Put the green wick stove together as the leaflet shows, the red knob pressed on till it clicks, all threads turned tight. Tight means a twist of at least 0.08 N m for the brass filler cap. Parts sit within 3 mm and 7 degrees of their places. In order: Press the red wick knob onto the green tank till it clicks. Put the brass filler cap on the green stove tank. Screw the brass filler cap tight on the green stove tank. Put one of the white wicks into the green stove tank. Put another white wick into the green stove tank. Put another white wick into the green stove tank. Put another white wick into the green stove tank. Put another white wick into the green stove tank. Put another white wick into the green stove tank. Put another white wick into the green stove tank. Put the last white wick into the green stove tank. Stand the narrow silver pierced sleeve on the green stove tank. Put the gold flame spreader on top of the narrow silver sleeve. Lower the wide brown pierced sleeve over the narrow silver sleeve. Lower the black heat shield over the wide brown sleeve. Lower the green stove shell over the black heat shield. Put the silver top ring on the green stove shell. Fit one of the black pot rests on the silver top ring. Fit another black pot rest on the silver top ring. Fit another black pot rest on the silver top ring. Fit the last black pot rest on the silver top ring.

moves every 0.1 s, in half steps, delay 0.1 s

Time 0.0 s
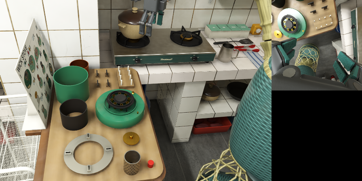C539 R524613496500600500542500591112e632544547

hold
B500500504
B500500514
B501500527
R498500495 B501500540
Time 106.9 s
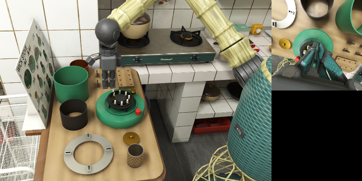C539 R482655450501600501484499599006e556573544

R499526502
hold
hold
hold
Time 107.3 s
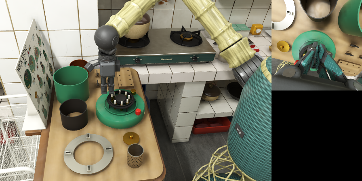C539 R481659450500600500485500599006e553575543

R502500501
R500506500
R498510499
R498510499
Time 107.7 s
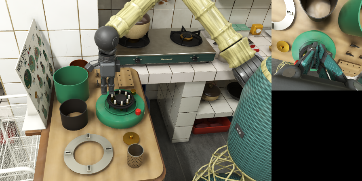C539 R481660450500600500484500599006e553575543

R500510500
R502510501
R500512500
R500512500
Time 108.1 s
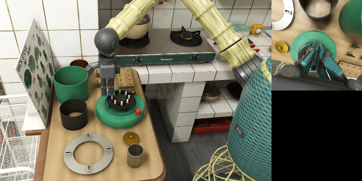C539 R481662450500600500485500599006e553575542

R501510498
R501510498
R501510498
R500510500
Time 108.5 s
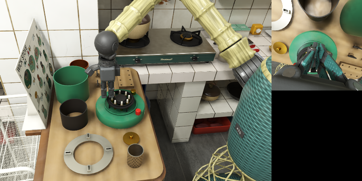C539 R481665450500600500485500599006e552576542

R500510500
R500510500
R501510498
hold
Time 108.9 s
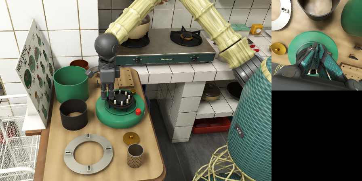C539 R481667450500600500485500599006e551576542

hold
hold
R500498500500500500511
hold
hold
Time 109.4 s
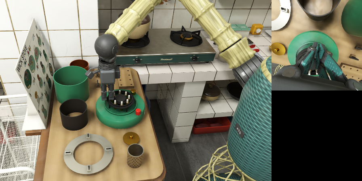C539 R481668450500600500484500599007e551576542

hold
R501496498
R503482497e503500503
R507470488e504494500
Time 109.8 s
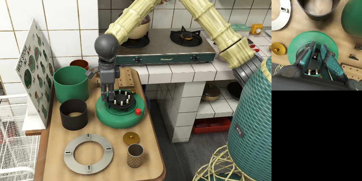C539 R481667450500600500484500599017e551576542

R520470463e501482481
R533476433e496472460
R544482412e491468445
R550486401e488468436
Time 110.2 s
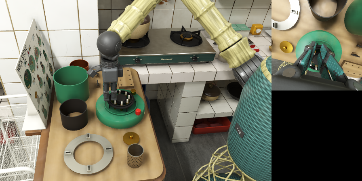C539 R484662445500600500485500599017e551573538

R553490398e485470430
R551494397e484472428
R551496397e486474424
R553498398e486476422
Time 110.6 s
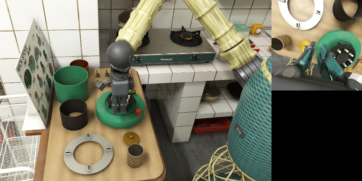C539 R496659421500600500484500599017e548566523

R553502398e488480419
R550506399e488482417
R546512411e488488423
R538516427e490494436
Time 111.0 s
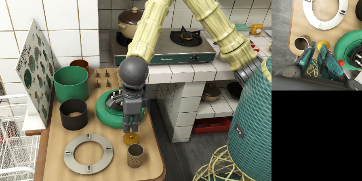C539 R507660399500600501484499599017e546561505

R523526455e490502458
R510528480e489508479
R502518494
hold
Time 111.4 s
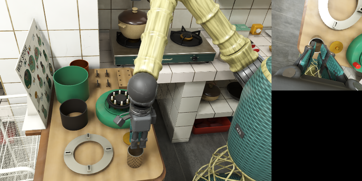C539 R512665388500600500485500599017e543561494

hold
hold
R498508499500500500540
R496514499500500500540
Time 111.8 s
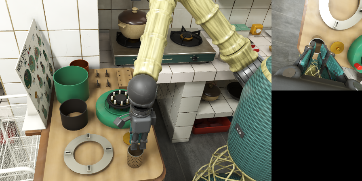C539 R512666388500600500484500599017e543561494

R496516499500500500540
R498514499500500500530
R498514499
R498516499
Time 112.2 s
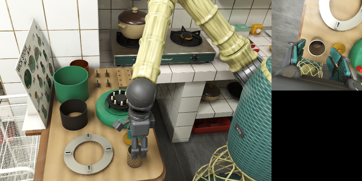C539 R512669387500600500484500599073e542562493

R498520499
R500524500e491510497
R500528500e489512496
R500532500e489512494
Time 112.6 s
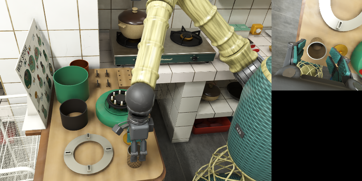C539 R511674387500600500484500599073e540563492

R500522500e493508495
hold
hold
hold
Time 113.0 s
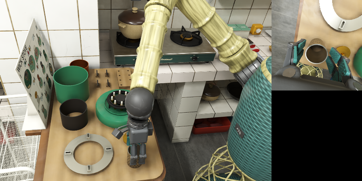C539 R511678387500600500484500599073e539565491

hold
R500500500500500500460
R500500500500500500460
R501500498500500500460
R501500498500500500460
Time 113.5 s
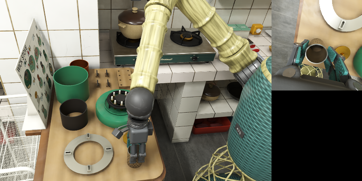C539 R511678387500600500484500599055e539565491

R500500500500500500490
R500500500500500500490
R500490500500500500490
R500474500
R496458516
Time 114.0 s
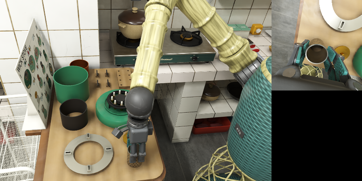C539 R511676387500600500484500599055e539565491

R491448541e520488555
R482442570e524492579
R475440589500500500500e531494595
R474442597e534498598
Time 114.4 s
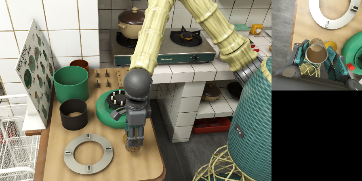C539 R508665398500600499484501599055e544562501

R475444602e538502598
R473448605e539506596
R473452607e540510594
R472458609e539514589
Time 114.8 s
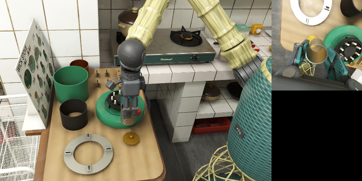C539 R503653421500600499484501599055e552563523

R471464611e538520587
R470478608e536524580
R473498601e529530571
R480518576e517528551
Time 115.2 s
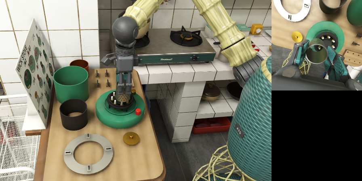C539 R497647444500600499484501599055e560567542

R489532541e503520527
R496530511
R500516500
hold
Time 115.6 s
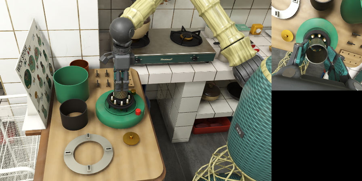C539 R495653452500600500484500599055e562572550

hold
hold
R501502498
R502504501
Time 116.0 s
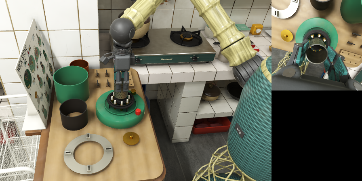C539 R495653453500600500484500599055e562572550

R501508503
R500510500
R501510498
R503508499
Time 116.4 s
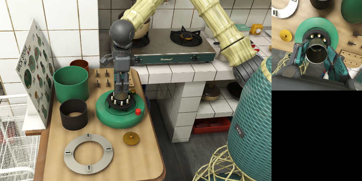C539 R495655453500600500484500599055e562572550

R502508501
R500508500
R500510500
R501508498
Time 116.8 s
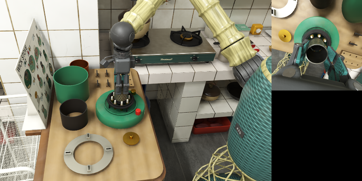C539 R495657453500600500484500599055e561573550

R501508498
R501508498
R500506500
R500502500
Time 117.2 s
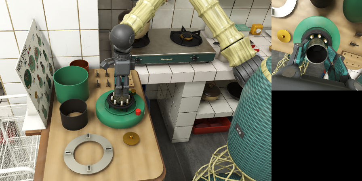C539 R495659453500600500484500599055e561573550

hold
hold
R501500498500500500513
hold
hold
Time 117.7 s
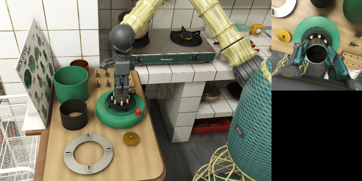C539 R495659453500600500484500599057e561573550

hold
R500490500
R500472500e507498505
R504458489e506490496
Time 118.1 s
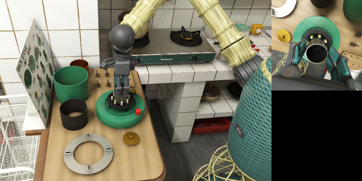C539 R495658453500600500484500599068e561573550

R512456468e503480480
R521464439e494470459
R529476411e483464438
R533494395e474464422
